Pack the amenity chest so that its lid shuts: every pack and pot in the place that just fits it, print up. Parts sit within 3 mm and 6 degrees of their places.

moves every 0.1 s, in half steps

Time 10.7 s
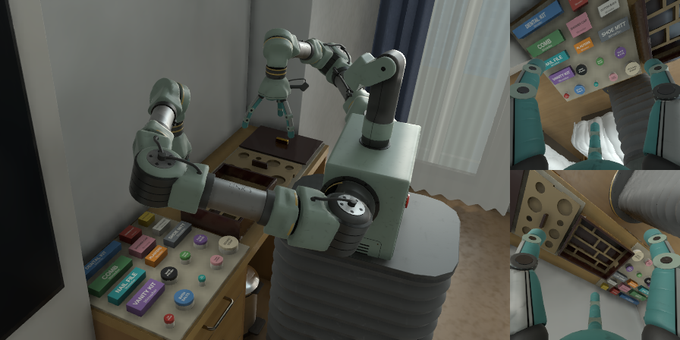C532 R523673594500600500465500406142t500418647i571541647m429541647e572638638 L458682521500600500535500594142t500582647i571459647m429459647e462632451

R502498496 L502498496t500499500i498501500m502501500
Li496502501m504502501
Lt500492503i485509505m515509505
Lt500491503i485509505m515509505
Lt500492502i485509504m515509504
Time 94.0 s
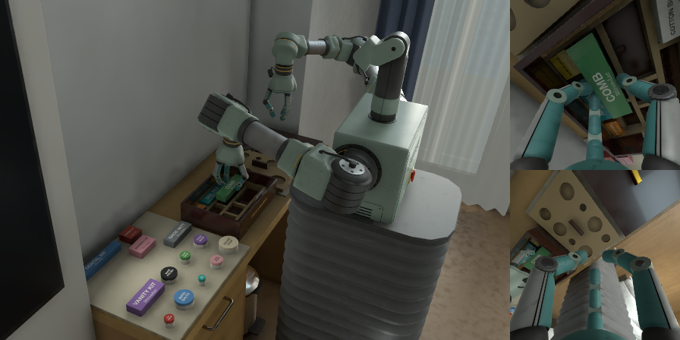C532 R533691649500600500599500490026t500479647i518510647m482510647e600641671 L490733604490599504590510457029t500542647i511494647m490494647e487642540

L506512499
L504510500
L504508500
L504506498
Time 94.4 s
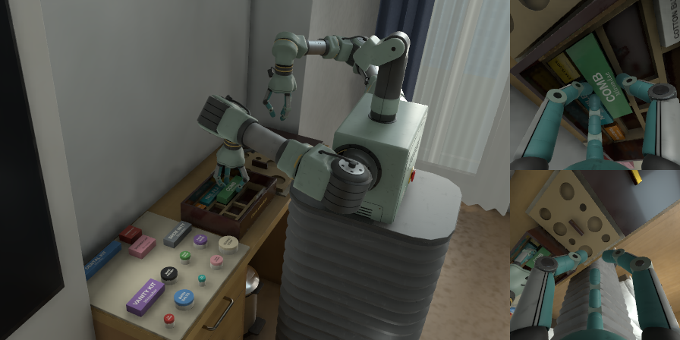C532 R533691649500600500599500490026t500479647i518510647m482510647e600641671 L490735605490599505590511457029t500542647i511494647m490494647e487643540

L504504498
L503506496
L501510497498500496500
L499516498497500493500
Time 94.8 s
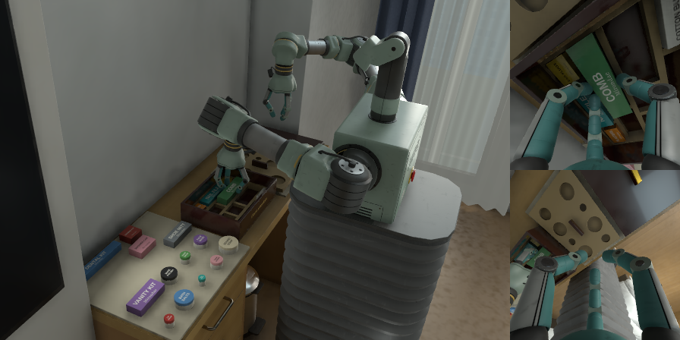C532 R533691649500600500599500490026t500479647i518510647m482510647e600641671 L491736605490599505590511457029t500542647i511494647m490494647e487644540

hold
L499506498497502495500
hold
hold
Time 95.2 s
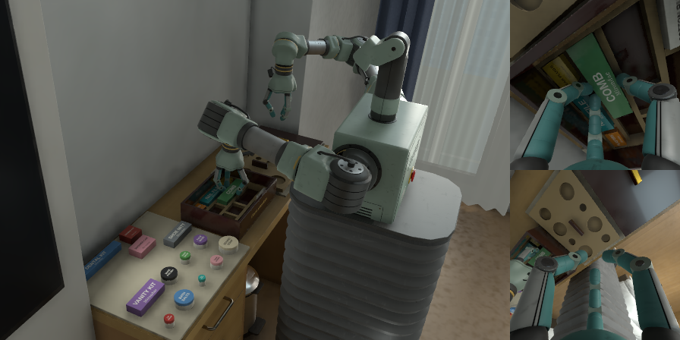C532 R533691649500600500599500490026t500479647i518510647m482510647e600641671 L490738605494600503590507456028t500542647i511494647m490494647e487647540

hold
L501498497
Lt500505500i501499500m499499500
hold
Lt500505500
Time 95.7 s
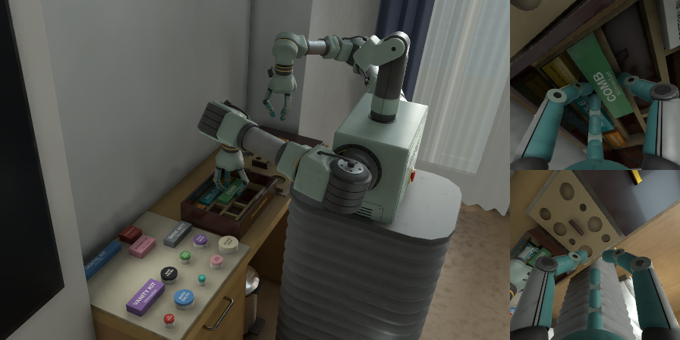C532 R533691649500600500599500490026t500479647i518510647m482510647e600641671 L490738605494600503590507456031t500546647i511494646m490494646e487647540

Lt500505500
hold
Lt500502500
hold
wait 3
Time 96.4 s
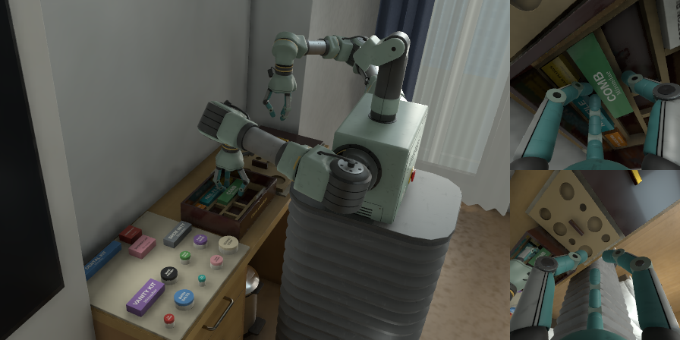C532 R533691649500600500599500490026t500479647i518510647m482510647e600641671 L490738605494600503590507456034t500550647i511494646m489494646e487647540

L500482496m498499500e504488503
L497466493m497498501
L489446483500502500500m496498501
L478434468500510500500m498498501
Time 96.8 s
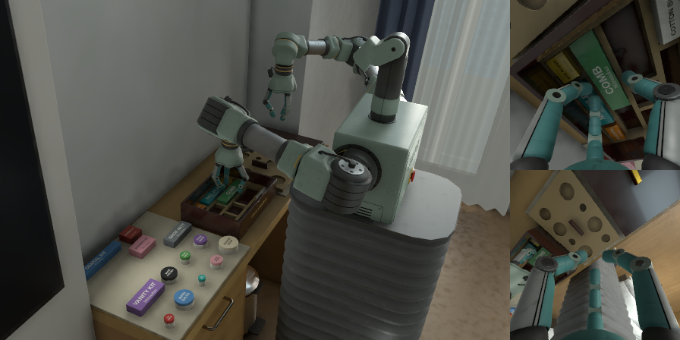C532 R533691649500600500599500490026t500479647i518510647m482510647e600641671 L490734604494600503589507455037t500550647i511493647m487492647e487643540

L460432444499532503500m501500500
L442436421497554504500
L427450404495574504500
L423460400495584504500
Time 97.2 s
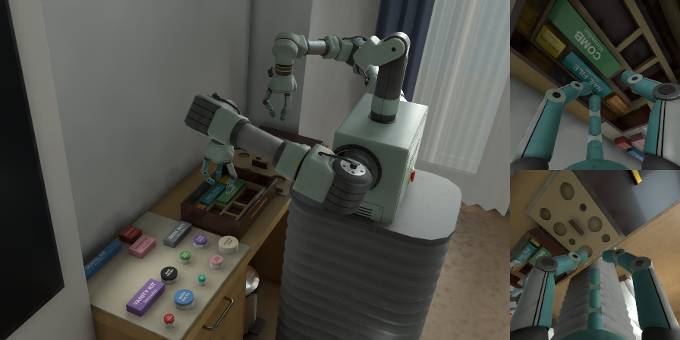C532 R533691649500600500599500490026t500479647i518510647m482510647e599641671 L481725593493600504574508433036t500550647i511493647m488493647e480637528

L422474398494590505500
L422482398494592505500
L422488398492592506500
L422490398492592506500
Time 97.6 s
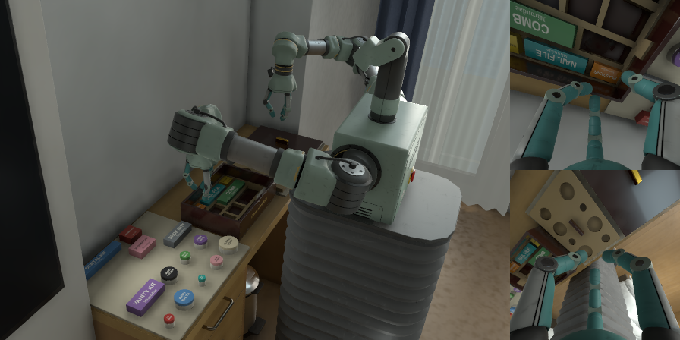C532 R533691649500600500599500490026t500479647i518510647m482510647e600641671 L468722578492600504534507406036t500550647i511493647m488493647e472639510

L422494398492592506500
L422498398492592506500
L420500399492592506500
L423502400492592506500
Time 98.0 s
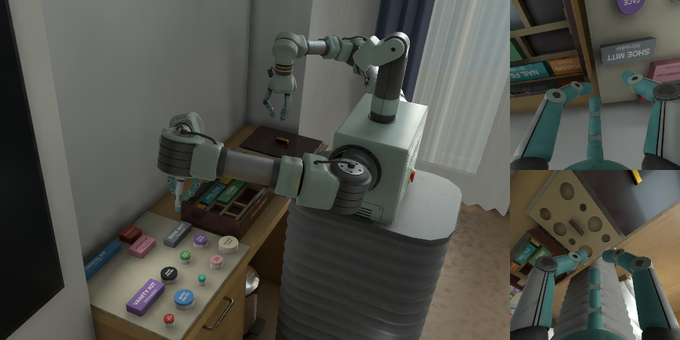C532 R533691649500600500599500490026t500479647i518510647m482510647e600641671 L456722563491600504485503401036t500550647i511493647m488493647e468644494

L423504400492592506500
L423504400492592506500
L423506400492592506500
L423508402493592508500
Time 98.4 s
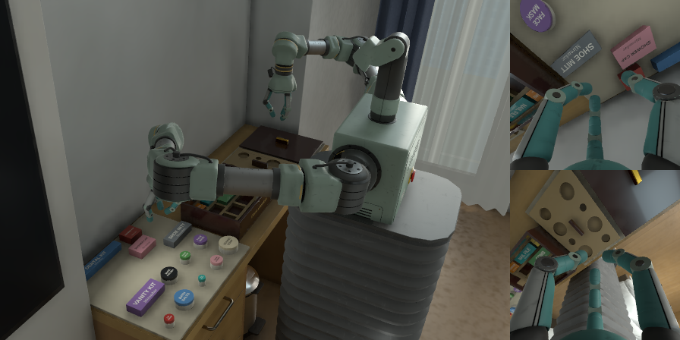C532 R533691649500600500599500490026t500479647i518510647m482510647e600641671 L444723548491599505441498419036t500550647i511493647m488493647e467650479

L423510402493592508500
L424510403491592509500e508530434
L427512404490592507500
L428512406490592507500
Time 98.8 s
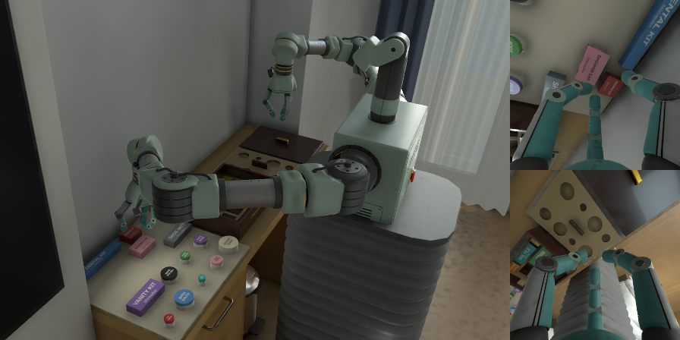C532 R533691649500600500599500490026t500479647i518510647m482510647e600641671 L432725533489599505410493457036t500550647i511493647m488493647e468655468

L430514410490592507500
L432514411491592509500
L434516414491592509500
L438516419491588509500
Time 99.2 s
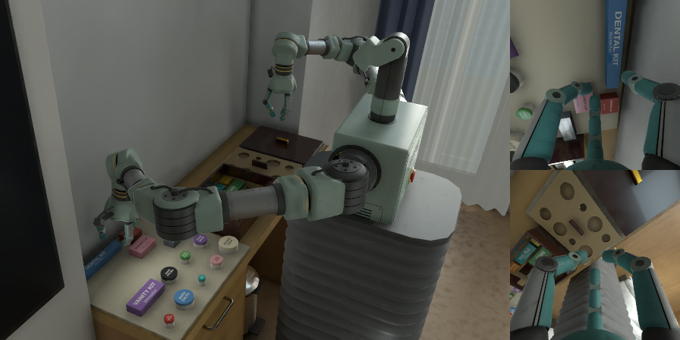C532 R533691649500600500599500490026t500479647i518510647m482510647e600641671 L421728520488599506401488504036t500550647i511493647m488493647e470660460

L445516427490580507500
L454516438492568506500
L466518452494550505500
L476518465495534504500
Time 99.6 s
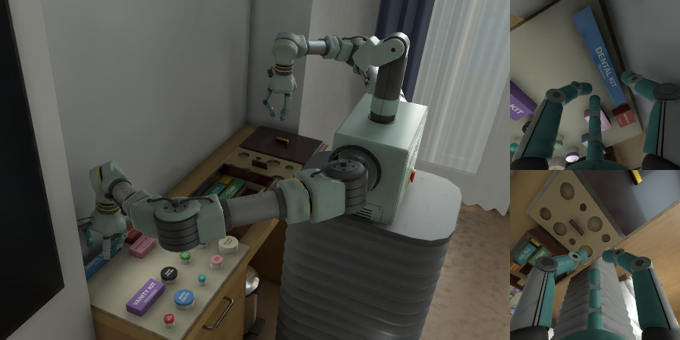C532 R533691649500600500599500490026t500479647i518510647m482510647e600641671 L414731511488599506409486538036t500550647i511493647m488493647e471664457

L485514478
hold
hold
hold
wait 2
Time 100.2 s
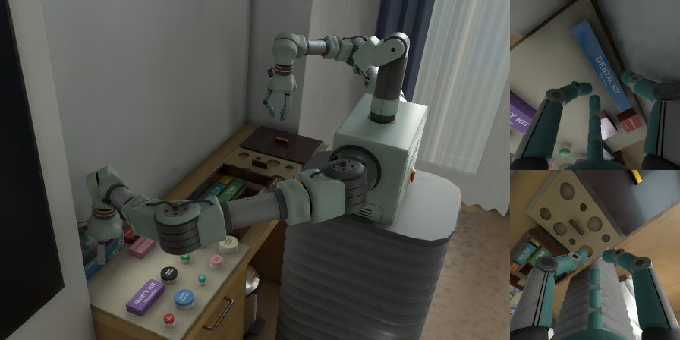C532 R533691649500600500599500490026t500479647i518510647m482510647e600641671 L412732509487599506411486543036t500550647i511493647m488493647e471665457

hold
L503496501
L504496503
hold
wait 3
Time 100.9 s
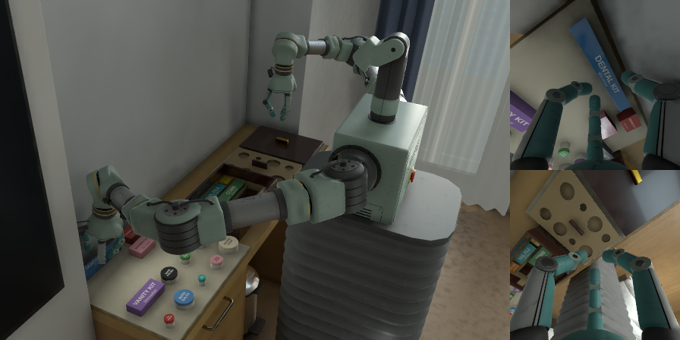C532 R533691649500600500599500490026t500479647i518510647m482510647e600641671 L412732509487599506411486543036t500550647i511493647m488493647e471665457

L502512499
L502526499501500497500
L502538499
L502538499
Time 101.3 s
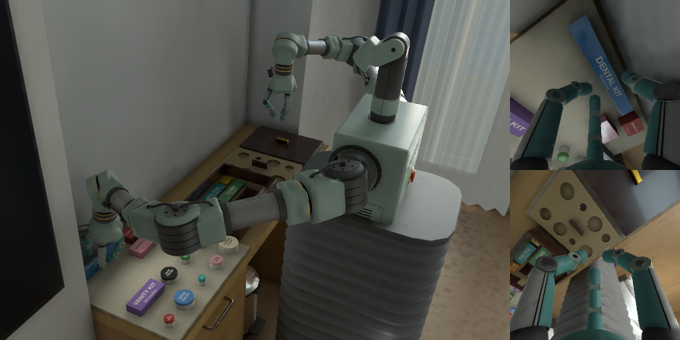C532 R533691649500600500599500490026t500479647i518510647m482510647e600641671 L412736509488599506411486543036t500550647i511493647m488493647e471667458

L502532499
L504520498
L504510498
L504502498499500498500
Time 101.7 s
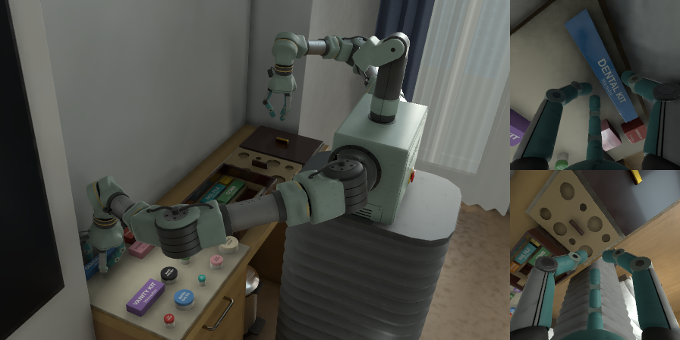C532 R533691649500600500599500490026t500479647i518510647m482510647e600641671 L412740509488599506411487543036t500550647i511493647m488493647e471669458

L504498498498500496500
L505496497497500493500
L505494497495500489500
L507492497494500487500
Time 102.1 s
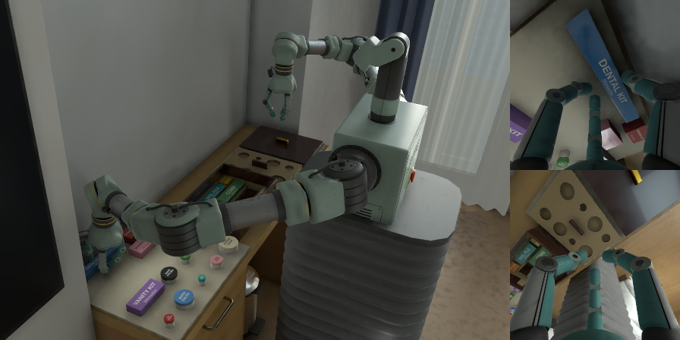C532 R533691649500600500599500490026t500479647i518510647m482510647e600641671 L413740509492600505410491543036t500550647i511493647m488493647e471669460

L508490498493500486500
L507490497494500487500
L505492497495500489500
L504494498497500493500
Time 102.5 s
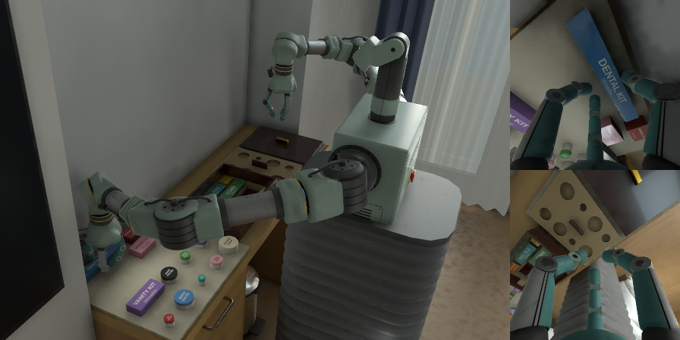C532 R533691649500600500599500490026t500479647i518510647m482510647e600641671 L414739509499600501410498543036t500550647i511493647m488493647e470668464

L504494498497500495500
L504496498
hold
hold
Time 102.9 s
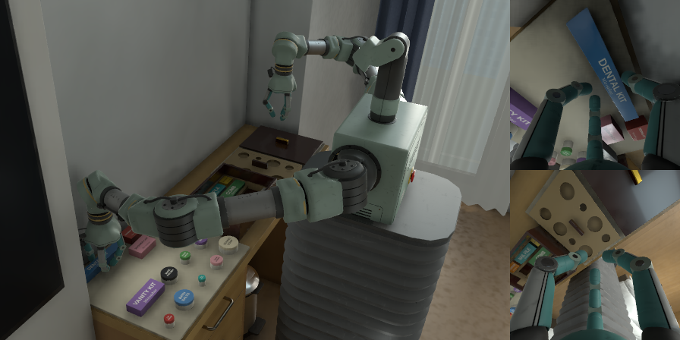C532 R533691649500600500599500490026t500479647i518510647m482510647e600641671 L414739509501600500410500543036t500550647i511493647m488493647e469668465

hold
Lt500496500i499501500m501501500
hold
hold
Lt500497500m501501500
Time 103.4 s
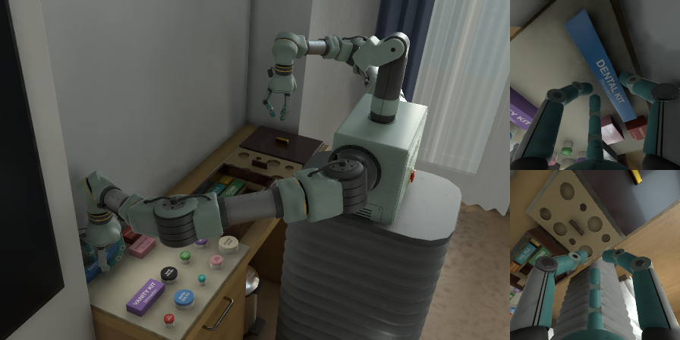C532 R533691649500600500599500490026t500479647i518510647m482510647e600641671 L414739509501600500410500543032t500547647i511494647m489494647e469668465

Lt500497500
hold
Lt500497500
hold
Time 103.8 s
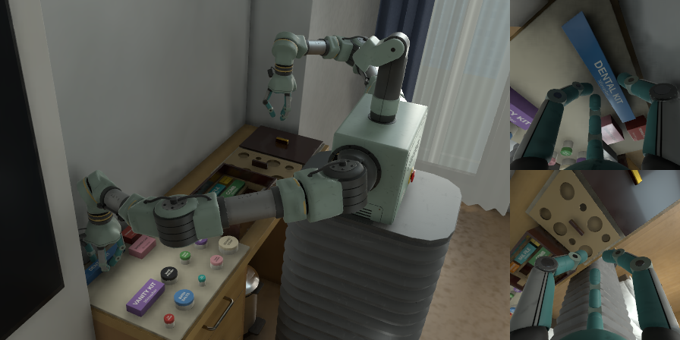C532 R533691649500600500599500490026t500479647i518510647m482510647e600641671 L414739509501600500410500543030t500544647i510494647m489494647e469668465

Lt500498500
Lt500498500
Lt500498500
Lt500498500
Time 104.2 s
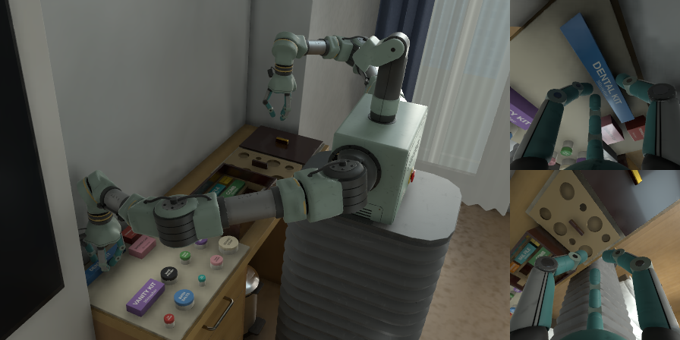C532 R533691649500600500599500490026t500479647i518510647m482510647e600641671 L414739509501600500410500543028t500542647i510494647m490494647e469668465

Lt500498500
Lt500498500
Lt500498500
Lt500498500
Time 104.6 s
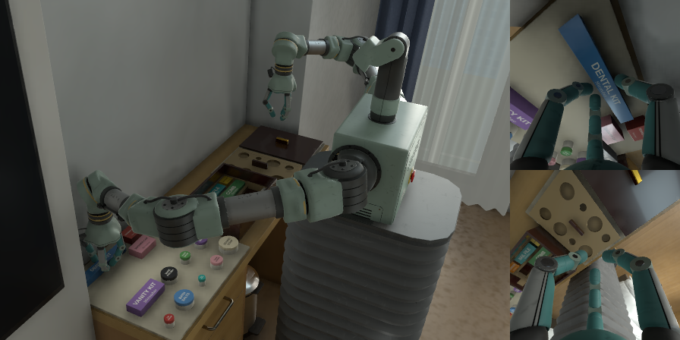C532 R533691649500600500599500490026t500479647i518510647m482510647e600641671 L414739509501600500410500543027t500540647i510494647m490494647e469668465

Lt500498500
Lt500498500
Lt500498500
Lt500498500
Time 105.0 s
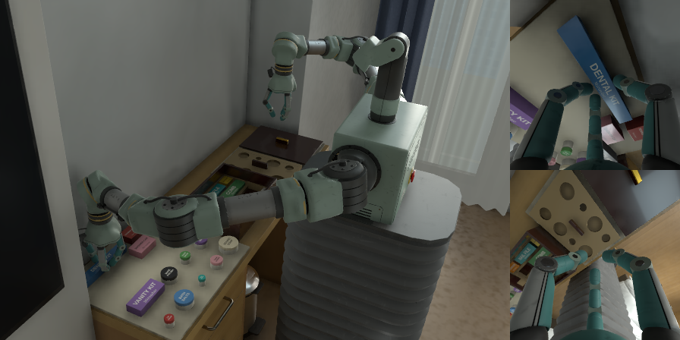C532 R533691649500600500599500490026t500479647i518510647m482510647e600641671 L414739509501600500410500543025t500538647i510494647m490494647e469668465

Lt500498500
Lt500498500
Lt500498500
Lt500498500
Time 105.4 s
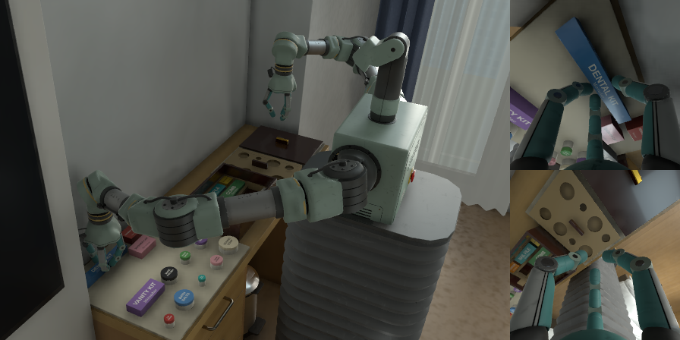C532 R533691649500600500599500490026t500479647i518510647m482510647e600641671 L414739509501600500410500543024t500536647i510494647m490494647e469668465

Lt500498500
Lt500498500
L502490499t500498500
L502482499t500498500
L502468499t500497500e496482506
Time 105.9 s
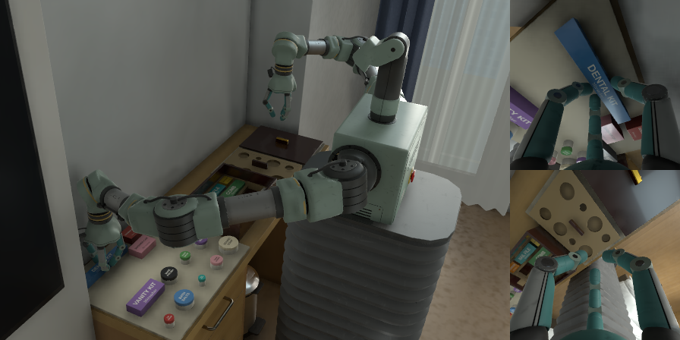C532 R533691649500600500599500490026t500479647i518510647m482510647e600641671 L414738509501600500410500543023t500534647i510494647m490494647e469668465

L504456498m501501499e496472502
L504448498t500496499i499501500
L504446498t500496499
L502456499i499502500
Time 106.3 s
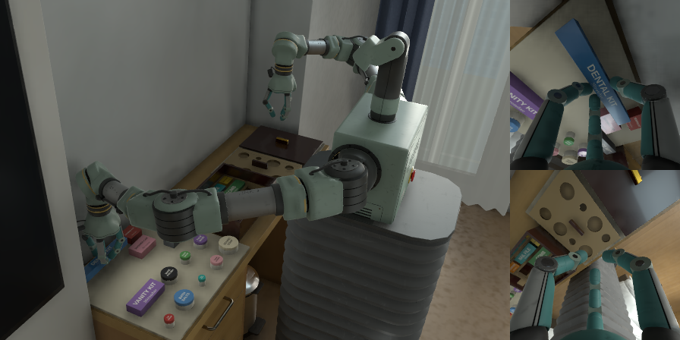C532 R533691649500600500599500490026t500479647i518510647m482510647e600641671 L414731509501600500410500543022t500533647i510493647m490494647e469663464

Lt500496499
L502486499i499503499m500503500
Li500502499
hold
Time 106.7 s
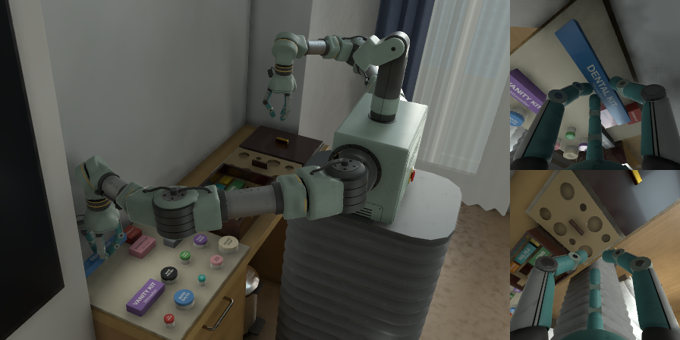C532 R533691649500600500599500490026t500479647i518510647m482510647e600641671 L414728509501600500410500543022t500533647i510494647m489494647e469662464

hold
L512478503
L523458511
L536430520
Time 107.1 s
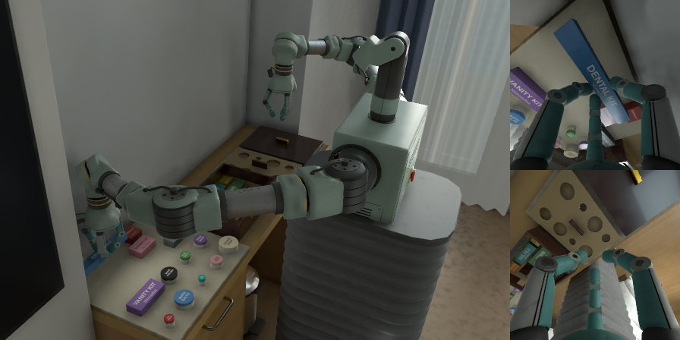C532 R533691649500600500599500490026t500479647i518510647m482510647e600641671 L415726509501600500410500543022t500533647i510494647m489494647e469661463

L548412530499500498500
L562400541498500496500
L575398550497500493500
L589404559495500489500
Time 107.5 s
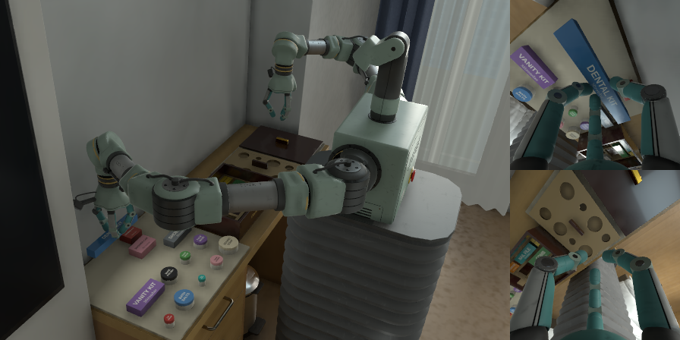C532 R533691649500600500599500490026t500479647i518510647m482510647e600641671 L423713515502600500410501543022t500533647i510494647m489494647e469653462

L597412567493500486500
L604426572492500484500
L610436576491502482500e497438557
L613448578490502480500
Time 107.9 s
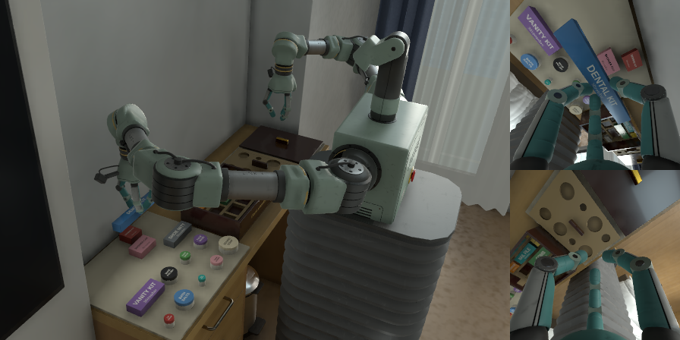C532 R533691649500600500599500490026t500479647i518510647m482510647e600641671 L438701526509600496410509543022t500533647i510494647m489494647e469643466

L617458581490500480500
L620468582490500480500
L621478584490500480500
L622488583490500480500
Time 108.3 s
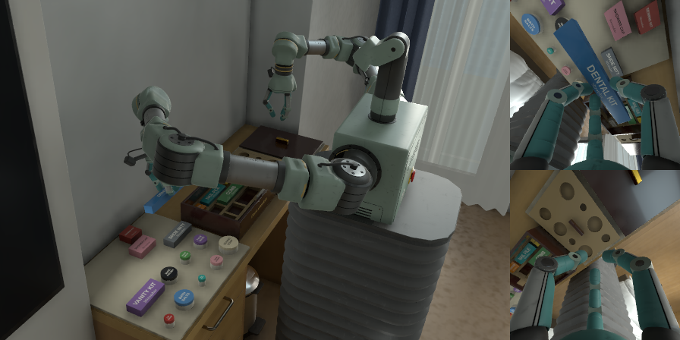C532 R533691649500600500599500490026t500479647i518510647m482510647e600641671 L456695538519598491412521543022t500533647i510494647m489494647e469636477

L621498584490500480500
L620506582492500479500
L620514582492500479500
L619526580491500478500
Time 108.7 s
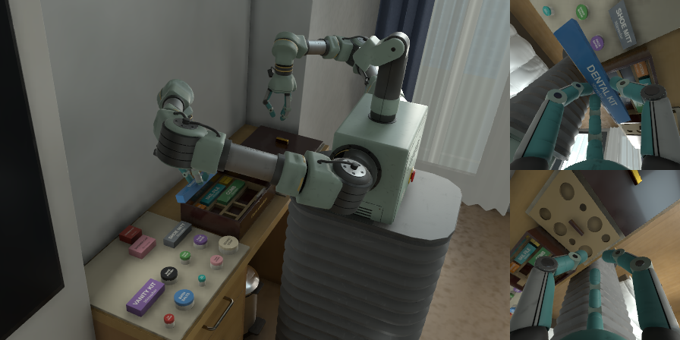C532 R533691649500600500599500490026t500479647i518510647m482510647e600641671 L475696551529595486415532542022t500533647i510494647m489494647e469634490

L616536579490500478500e509526602
L613550577490500480500e512536603
L607562575490500480500e515548599
L599580567493498481500
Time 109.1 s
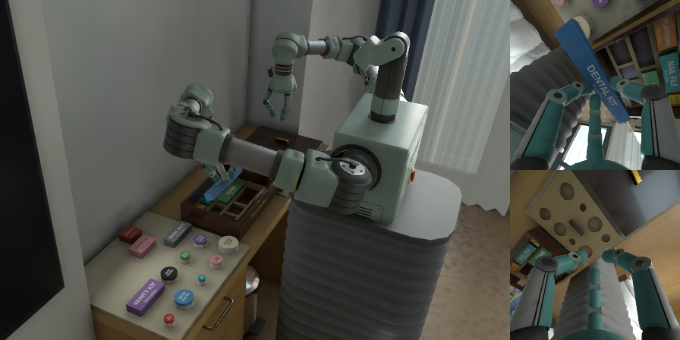C532 R533691649500600500599500490026t500479647i518510647m482510647e600641671 L492702564539590481419543540022t500533647i510494647m489494647e471638505

L586594558494500483500
L568606545496500487500
L548610530
L530600516
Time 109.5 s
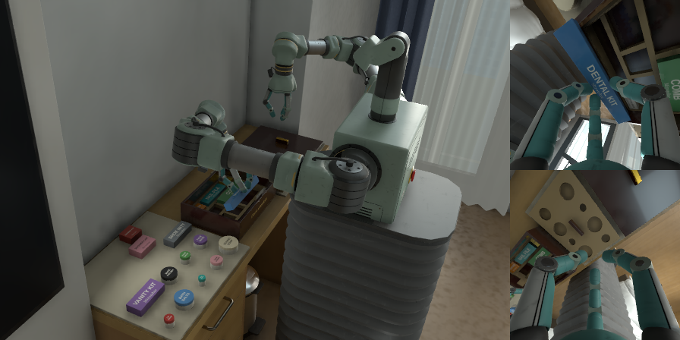C532 R533691649500600500599500490026t500479647i518510647m482510647e600641671 L504718572546586478423551538022t500533647i510494647m489494647e473651516

L517586507
L510562502
L504542498500498500500
L503524496
